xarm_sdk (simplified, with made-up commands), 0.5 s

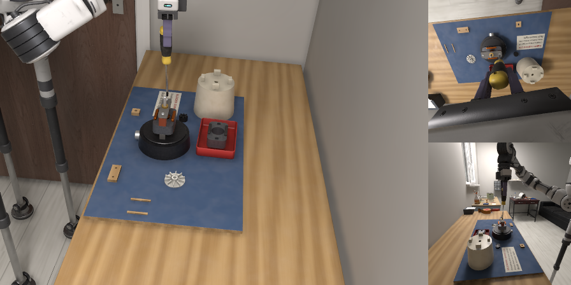R 641 50 325, 0 -1 -100, -46 89 -1, 32. Base. Camera 1122 -900 827, -26 75 -61, 92 38 8
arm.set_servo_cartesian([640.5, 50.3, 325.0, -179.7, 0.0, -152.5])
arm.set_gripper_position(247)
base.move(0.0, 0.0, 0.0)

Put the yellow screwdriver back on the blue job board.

arm.set_servo_cartesian([665.6, -30.8, 330.9, -176.9, 17.0, -152.1])
arm.set_gripper_position(172)
base.move(-0.1, -0.2, 0.0)
